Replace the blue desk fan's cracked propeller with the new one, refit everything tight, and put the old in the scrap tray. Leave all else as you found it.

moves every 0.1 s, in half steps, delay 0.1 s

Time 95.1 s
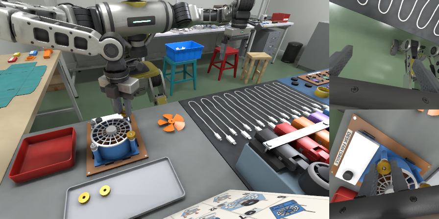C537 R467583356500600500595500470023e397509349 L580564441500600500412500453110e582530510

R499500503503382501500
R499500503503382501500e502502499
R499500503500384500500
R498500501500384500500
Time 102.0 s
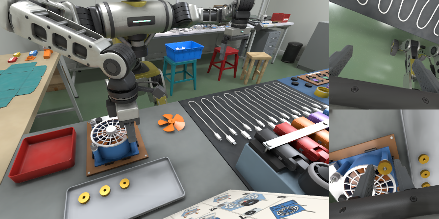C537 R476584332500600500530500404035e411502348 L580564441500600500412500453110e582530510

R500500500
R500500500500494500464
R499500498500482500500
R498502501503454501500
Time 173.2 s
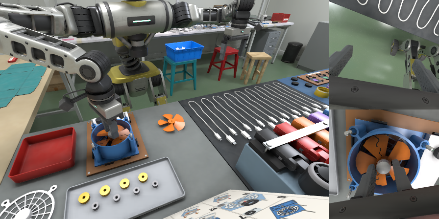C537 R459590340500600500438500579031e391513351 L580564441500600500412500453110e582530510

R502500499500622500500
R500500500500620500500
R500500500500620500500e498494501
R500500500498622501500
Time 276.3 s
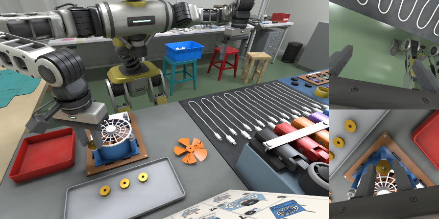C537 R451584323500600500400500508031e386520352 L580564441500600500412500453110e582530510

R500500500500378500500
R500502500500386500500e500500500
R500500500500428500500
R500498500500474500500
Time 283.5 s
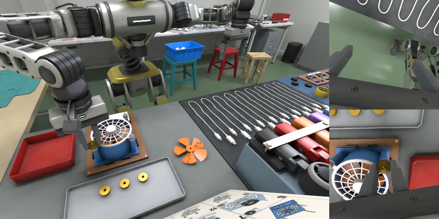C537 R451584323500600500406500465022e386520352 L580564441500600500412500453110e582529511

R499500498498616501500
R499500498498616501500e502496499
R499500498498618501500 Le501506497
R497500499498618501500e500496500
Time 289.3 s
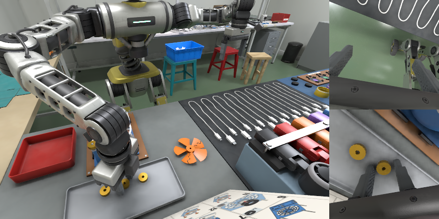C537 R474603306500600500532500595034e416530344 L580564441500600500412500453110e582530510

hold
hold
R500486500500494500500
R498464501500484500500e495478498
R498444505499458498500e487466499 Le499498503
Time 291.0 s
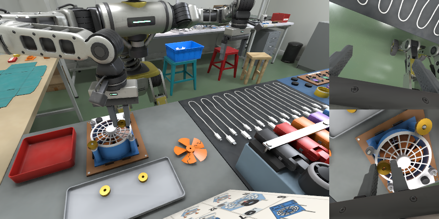C537 R469578339500600499403500476023e397518348 L580564441500600500412500453110e582530510

R491504568501390502500
R492506554503390501500
R493510538503392501500
R498510521500416500500
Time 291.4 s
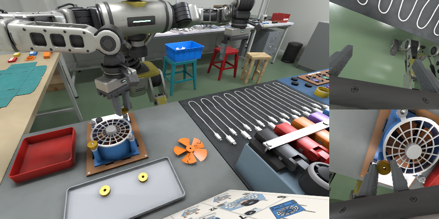C537 R467579354500600500451500413023e395518349 L580564441500600500412500453110e582530510

R500506509500458500500
hold
hold
R500500500500500500500
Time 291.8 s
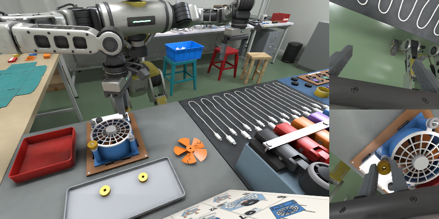C537 R466580357500600500488500401023e395519349 L580564441500600500412500453110e582530510

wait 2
R501502497
R501506497
R501514497
R500518500500502500500
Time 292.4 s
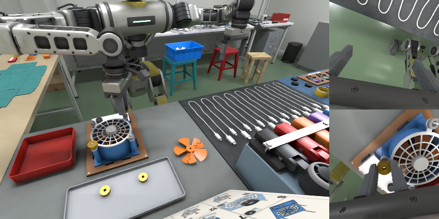C537 R466581356500600500488500401023e395520349 L580564441500600500412500453110e582530510

R500514500500512500500
R500508500500528500500e500494500
R500504500500566500500
R500500500500600500500
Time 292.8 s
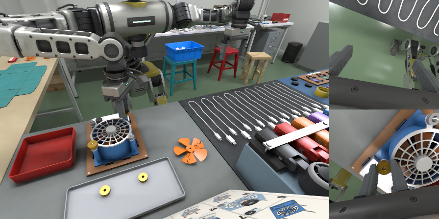C537 R467583356500600500473500404023e395520348 L580565441500600500412500453110e582530510

R500500500500618500500
R500500500498622501500
R500500500498622501500e502496499
R500500500498620501500
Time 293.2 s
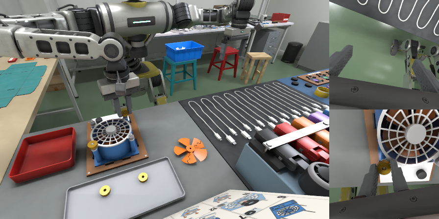C537 R467583356500600500409500458023e395521348 L580564441500600500412500453110e582531510

R500500500498620501500
R500500500498622501500
R500500500498622501500e502500499
R500500500498622501500
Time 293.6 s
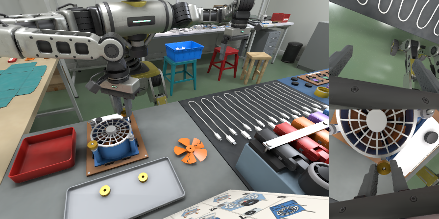C537 R467583356500600500410500544023e395521348 L580564441500600500412500453110e582530510

R500500500498622501500
R499500498500622500500e498494501
R499500498500622500500
R499500498498622501500
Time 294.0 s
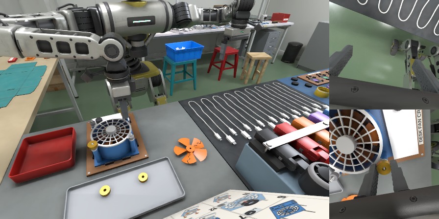C537 R467583356500600500479500598023e396521348 L580565441500600500412500453110e582530510

R499500498498622501500
R499500498498622501500
R499500498498622501500e500498500
R499500498498622501500
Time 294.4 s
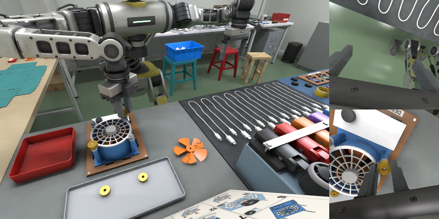C537 R467583356500600501563500578023e395521348 L580564441500600500412500453110e582530510

R499500498498620501500
R499500498498620501500e500498500
R498500501496622502500
R498500501497622503500
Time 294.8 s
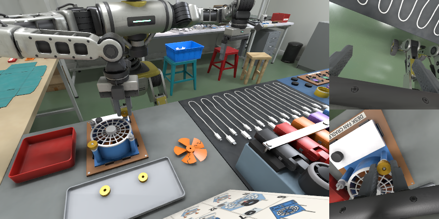C537 R467583356501600500600499500023e395521348 L580564441500600500412500453110e582530510

R498500501499622503500
R498500501500614500500e498494501
R500500500500572500500
hold
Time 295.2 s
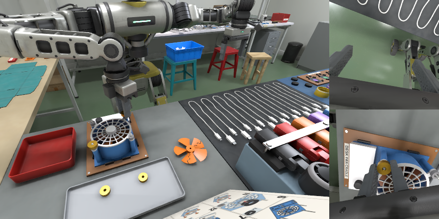C537 R467584356500600500565500424023e395520348 L580565441500600500412500453110e582531510

R500500500500504500500
hold
hold
R500500500500490500514
R500498500500472500507
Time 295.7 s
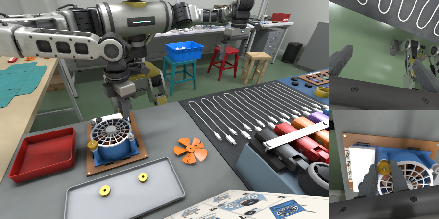C537 R467584356500600500563500423023e395520348 L580564441500600500412500453110e582531510

R500498500500434500500
R500498500501398502500
R500500500501382502500
R500500500502378499500e498496501
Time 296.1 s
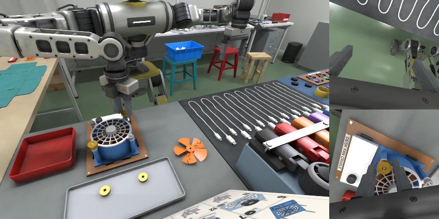C537 R467583356500600500591500458030e395521348 L580564441500600500412500453110e582531510

R500500500502378499500
R500500500500378500500
R500502500500378500500
R500500500502378499500e498494501
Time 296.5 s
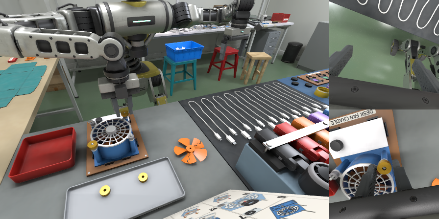C537 R467583356500600500584500555030e395521348 L580564441500600500412500453110e582530510

R500498500502380499500
R500498500500380500500
R500500500500378500500
R500502500500378500500
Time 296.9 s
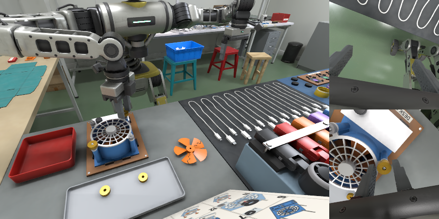C537 R467583356500600500510500599030e395521348 L580564441500600500412500453110e582530510

R500500500502378499500e500500500
R500500500502378499500
R500500500500378500500
R500502500500378500500e500496500
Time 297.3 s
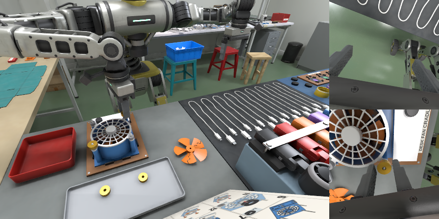C537 R467583356500600500437500577030e395521348 L580564441500600500412500453110e582529511

R500500500500378500500
R500498500500380500500
R500500500500380500500
R500500500503378501500
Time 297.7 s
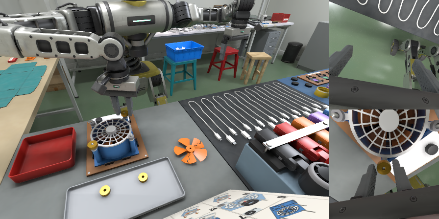C537 R467583356500600500400500499030e395521348 L580564441500600500412500453110e582530511

R500500500503378501500e500494500
R500500500500378500500
R500500500500378500500
R500500500500386500500
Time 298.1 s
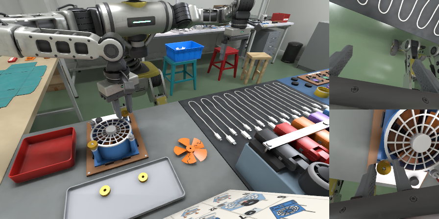C537 R467583356500600500438500421030e395520348 L580565441500600500412500453110e582531510

R500500500500428500500
R500500500500474500500
hold
hold
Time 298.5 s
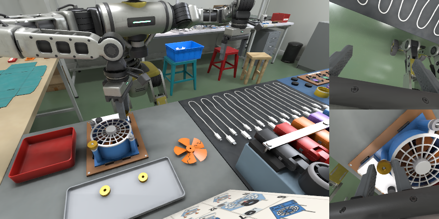C537 R467583356500600500488500401030e395521348 L580564441500600500412500453110e582531510

R500500500500512500469
R500500500500530500500e500492500
R500500500500566500500
R500500500500600500500
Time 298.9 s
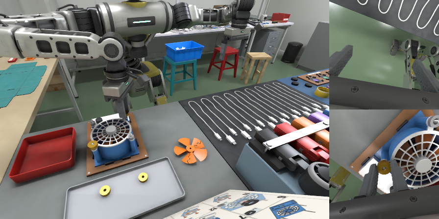C537 R467583356500600500478500402023e395521348 L580564441500600500412500453110e582530510

R500500500500618500500
R500500500500622500500
R500500500498622501500e502498499
R500500500498622501500
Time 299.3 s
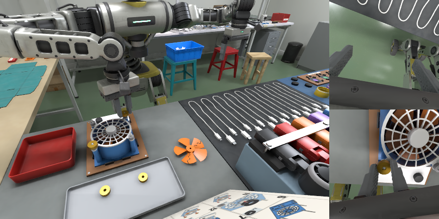C537 R467583356500600500415500448023e395521348 L580564441500600500412500453110e582530510

R500500500498622501500
R500500500500622500500e500496500
R500500500500622500500
R500500500498622501500
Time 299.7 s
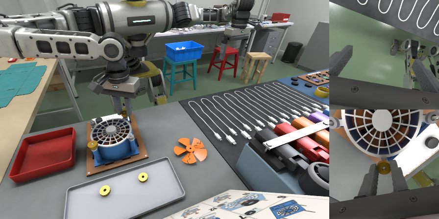C537 R467583356500600500406500534023e395521348 L580564441500600500412500453110e582530511

R500500500498622501500
R500500500500620500500e498496501
R500500500500622500500
R500500500500622500500
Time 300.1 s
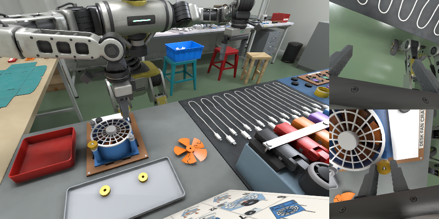C537 R467583356500600500468500595023e395521348 L580565441500600500412500453110e582530511

R498500501500622500500
R498500501498622501500
R500500500498622501500e502496499
R500500500498622501500
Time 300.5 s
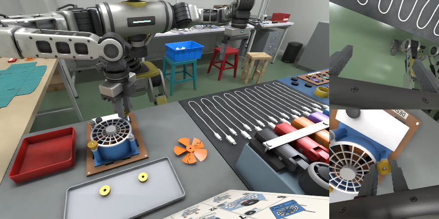C537 R467583356500600500554500584023e395521348 L580564441500600500412500453110e582530510

R500500500498620501500
R500500500500620500500
R500500500500622500500e500496500
R500500500500622500500
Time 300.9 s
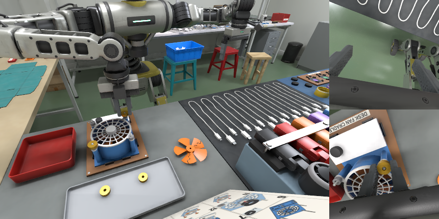C537 R467583356500600500599500511023e395521348 L580565441500600500412500453110e582530510

R500500500498622501500
R500500500498614501500
R500500500500572500500
hold
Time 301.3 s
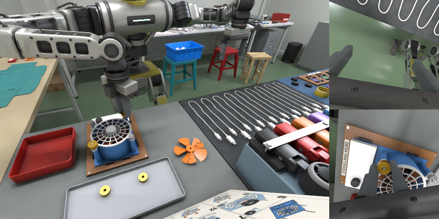C537 R467583356500600499572500431023e395521348 L580565441500600500412500453110e582529511

R500500500500504500500
hold
hold
R500500500500488500514
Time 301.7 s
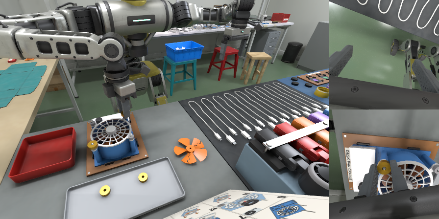C537 R467583356500600500563500423023e395522348 L580564441500600500412500453110e582529511

R500500500500470500508e498490501
R500500500500434500500
R500498500501400502500
R500498500503382501500
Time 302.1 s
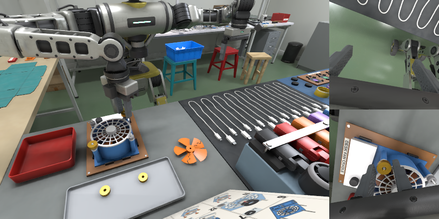C537 R467583356500600499586500449031e395521348 L580564441500600500412500453110e582531510

R500502500502378499500
R500502500500380500500e496496500
R500500500500380500500
R500498500500378500500
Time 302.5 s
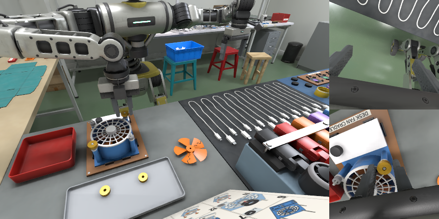C537 R467583356500600500594500534031e395521348 L580564441500600500412500453110e582531510

R500500500502378499500
R500500500502378499500e500498500
R500500500500378500500
R500500500500378500500
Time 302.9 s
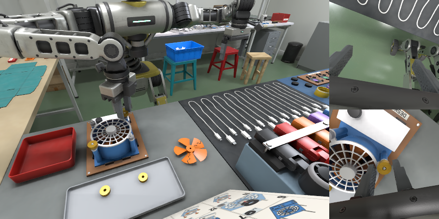C537 R467583356500600500532500595031e395521348 L580564441500600500412500453110e582530510

R500502500500378500500e500498500
R500500500502378499500
R500500500502378499500
R499500498500380500500
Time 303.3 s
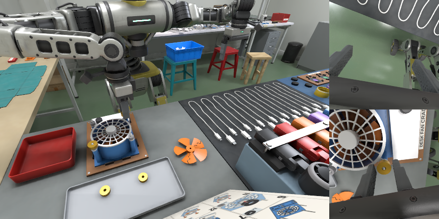C537 R467583356500600500445500584031e395521348 L580564441500600500412500453110e582530511

R500500500500380500500e500496500
R500500500500378500500
R500500500500378500500
R500500500500378500500
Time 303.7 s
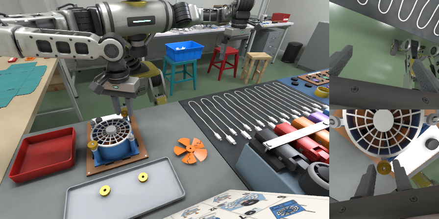C537 R467583356500600500401500510031e395521348 L580564441500600500412500453110e582530510

R500500500503378501500e502496499
R500500500501378502500
R500500500500380500500
R500500500502380499500
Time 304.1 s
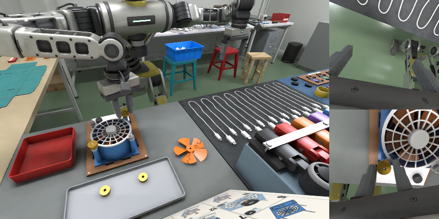C537 R467583356500600500430500428031e395520348 L580564441500600500412500453110e582530510

R500500500502386499500e498494501
R500500500500428500500
R500498500500472500500
hold
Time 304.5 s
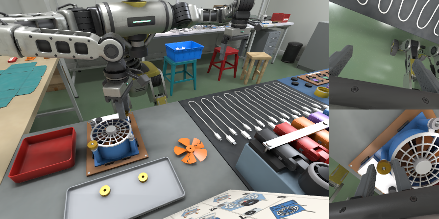C537 R467583356500600500488500401031e395520348 L580564441500600500412500453110e582530510

R500500500
R500500500500504500469
R500500500498512501500
R500500500498528501500
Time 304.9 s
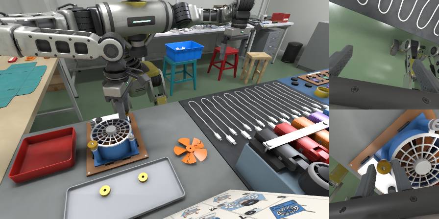C537 R467583356500600500487500401023e395520348 L580564441500600500412500453110e582530510

R500500500500566500500
R500500500500602500500
R500500500500618500500
R500500500500622500500
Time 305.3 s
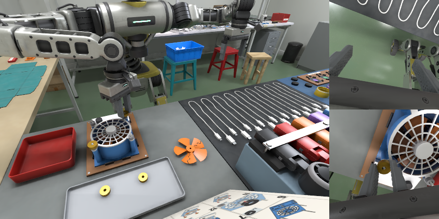C537 R467583356500600500437500423022e395521348 L580564441500600500412500453110e582530510

R500500500500622500500e498494501
R500500500498622501500
R500502500498622501500
R500502500498622501500
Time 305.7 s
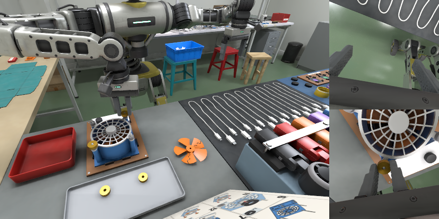C537 R467583356500600500401500513022e395521348 L580564441500600500412500453110e582531510

R500500500498620501500
R500500500500620500500e500496500
R500500500500622500500
R500502500498622501500
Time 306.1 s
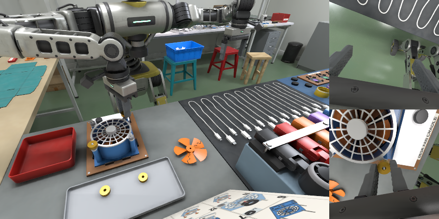C537 R467583356500600500438500579022e395521348 L580564441500600500412500453110e582530510

R498500501498622501500
R498500501500622500500e498500501
R498500501500622500500
R500500500498622501500
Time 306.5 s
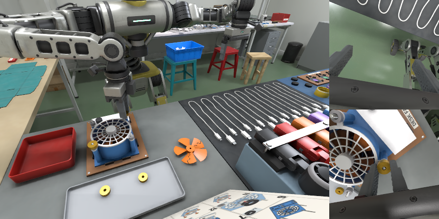C537 R467583356500600500523500597022e395521348 L580564441500600500412500453110e582530511

R500500500498622501500e500496500
R498500501498622501500
R498500501498622501500
R498500501498622501500
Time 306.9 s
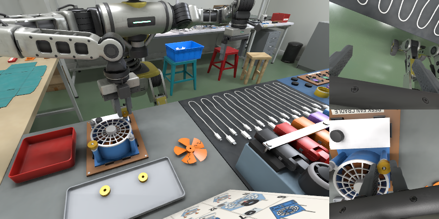C537 R467583356500600500591500542022e395521348 L580564441500600500412500453110e582531510

R500500500500620500500e500498500
R500502500500620500500
R500502500500622500500
R500500500500614500500
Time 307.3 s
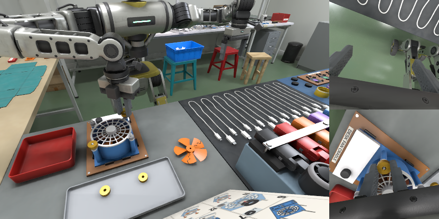C537 R467583356500600500590500456022e395521348 L580564441500600500412500453110e582530510

R500500500500572500500
R500500500500528500500
hold
hold
